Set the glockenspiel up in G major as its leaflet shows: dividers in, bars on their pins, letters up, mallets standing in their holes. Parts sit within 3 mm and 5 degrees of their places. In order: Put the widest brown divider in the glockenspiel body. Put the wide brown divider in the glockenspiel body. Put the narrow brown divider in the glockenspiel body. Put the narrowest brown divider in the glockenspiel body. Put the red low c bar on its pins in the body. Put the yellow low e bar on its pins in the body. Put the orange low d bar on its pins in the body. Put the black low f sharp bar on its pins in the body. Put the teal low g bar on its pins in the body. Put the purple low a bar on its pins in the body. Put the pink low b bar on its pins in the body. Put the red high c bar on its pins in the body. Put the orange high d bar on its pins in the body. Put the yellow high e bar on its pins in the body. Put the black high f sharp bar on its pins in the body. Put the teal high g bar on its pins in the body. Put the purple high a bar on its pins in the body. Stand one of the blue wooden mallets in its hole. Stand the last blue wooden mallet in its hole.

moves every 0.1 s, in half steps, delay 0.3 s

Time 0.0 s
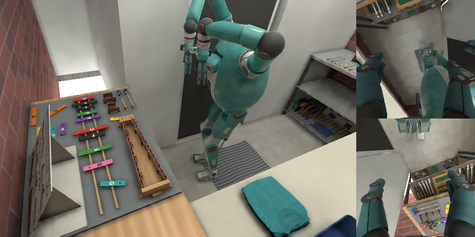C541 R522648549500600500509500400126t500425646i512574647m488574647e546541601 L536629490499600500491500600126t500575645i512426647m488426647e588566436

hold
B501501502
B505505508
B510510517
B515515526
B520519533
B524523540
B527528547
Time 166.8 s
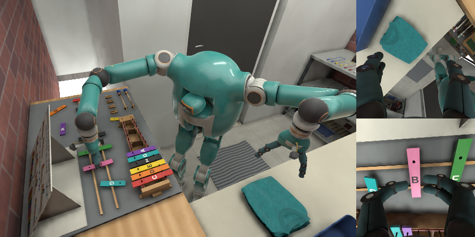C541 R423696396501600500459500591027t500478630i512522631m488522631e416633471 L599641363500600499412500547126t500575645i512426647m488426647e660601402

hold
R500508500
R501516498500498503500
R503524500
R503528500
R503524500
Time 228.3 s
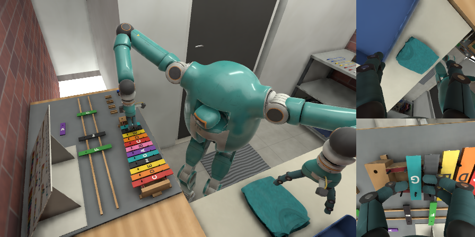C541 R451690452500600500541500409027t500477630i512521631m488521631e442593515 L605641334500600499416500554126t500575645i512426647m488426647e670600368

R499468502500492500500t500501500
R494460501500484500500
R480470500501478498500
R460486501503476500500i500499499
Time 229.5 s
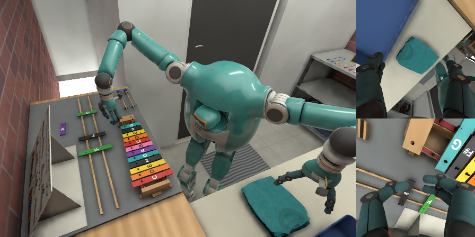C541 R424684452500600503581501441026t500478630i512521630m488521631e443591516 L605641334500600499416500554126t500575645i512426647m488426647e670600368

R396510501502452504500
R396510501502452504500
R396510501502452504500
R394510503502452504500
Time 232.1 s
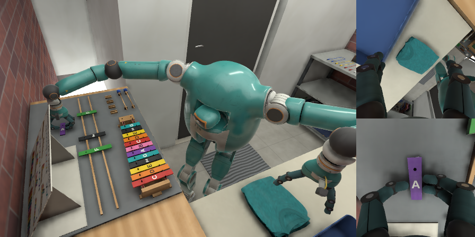C541 R361704454493600503593506535026t500478630i512521630m488521631e428631490 L605641334500600499416500554126t500575645i512426647m488426647e670600368

Rt500500499i500499500m500498499
Rt500503496i500497498m500496497
Rt500507495i500495497m500494496
Rt500508495i500495497
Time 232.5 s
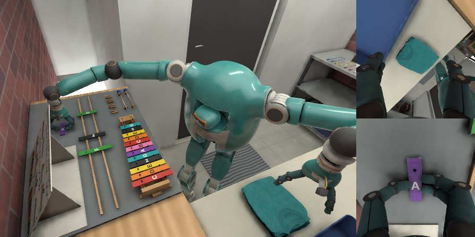C541 R361704454493600503593506535019t500481631i512517631m488517632e429631490 L605641334500600499416500554126t500575645i512426647m488426647e670600368

Rt500509496i500494498m500494498
R500498500m500493498
R500494500i500493497
R500486500t500509495
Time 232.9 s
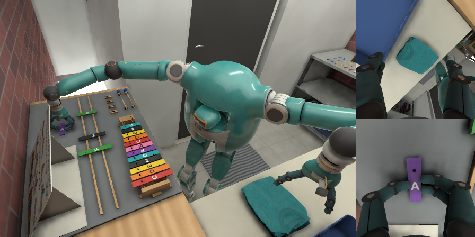C541 R361705454493600503593506535019t500481629i512516630m488516630e428632490 L605641334500600499416500554126t500575645i512426647m488426647e670600368

R500476500
R500456500500494500500
R502438501500486500500
R506424502501474498500
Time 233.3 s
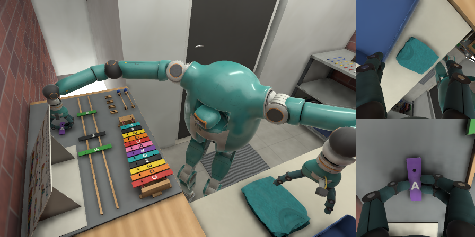C541 R361702454493600503593506535019t500481630i512517631m488517631e428631490 L605641334500600499416500554126t500575645i512426647m488426647e670600368

R512420501501462498500
R530436502500458497500
R554460504500456497500
R580482506501454498500
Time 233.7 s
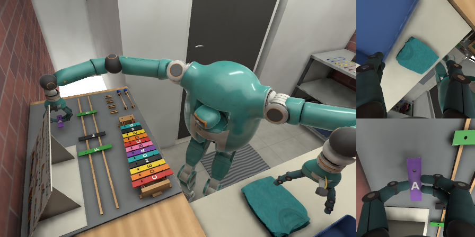C541 R362688454493600502587505549019t500481630i512517631m488517631e429624493 L605641334500600499416500554126t500575645i512426647m488426647e670600368

R600494506501452498500
R607500506501452496500
R609502507501452496500
R609502507501450496500
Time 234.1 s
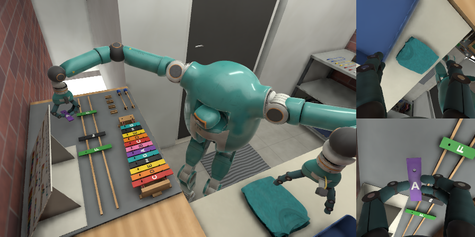C541 R375681455493600500566504575019t500481630i512517631m488517631e432614504 L605641334500600499416500554126t500575645i512426647m488426647e670600368

R609502507501450496500
R609502507501452496500
R607504509501452496500
R606504507501452496500
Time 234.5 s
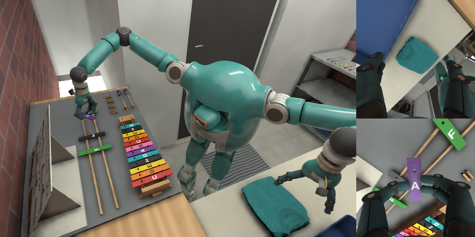C541 R399681456496600499533502594019t500481630i512517631m488517631e440597514 L605641334500600499416500554126t500575645i512426647m488426647e670600368

R604506506502450497500
R603508505501452498500e522478511
R597510506501456498500e517486510
R580510506502462497500e510492503
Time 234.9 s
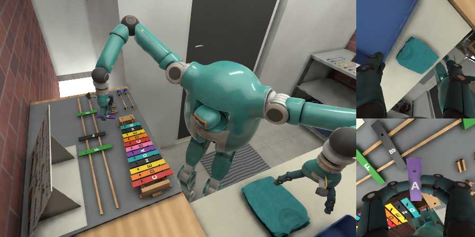C541 R423681458498600499497501600019t500481630i512517631m488517631e448584517 L605641334500600499416500554126t500575645i512426647m488426647e670600368

R561510505502470497500
R540506502501480498500
R524504500500490500500
R514504501500494500500
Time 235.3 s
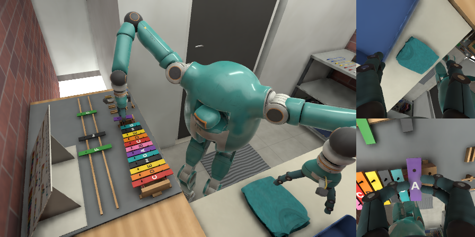C541 R442683459500600500466500594019t500481630i512517631m488517631e452581518 L605641334500600499416500554126t500575645i512426647m488426647e670601368

R507502500
hold
hold
R500500500
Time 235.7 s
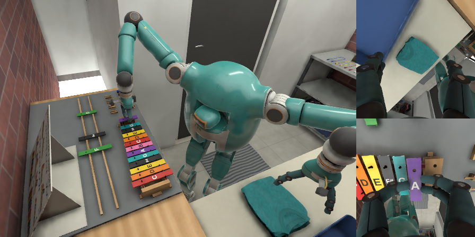C541 R447684459499600500458500591019t500481630i512517631m488517631e452580518 L605641334500600499416500554126t500575645i512426647m488426647e670601368

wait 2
R500502500
R500506500
R500510500499500502500
R500514500
R502516501
R500516500
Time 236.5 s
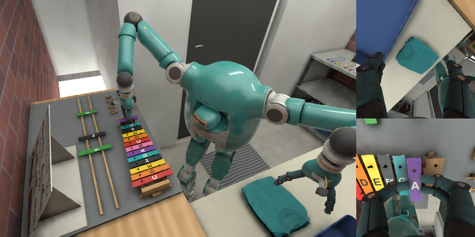C541 R447685459500600500458500591019t500481630i512517631m488517631e452581518 L605641334500600499416500554126t500575645i512426647m488426647e670601368

R500516500
R500514500t500507497i500494497m500495498
Rt500502499i500498499m500498499
Rt500499500i500501500m500501500
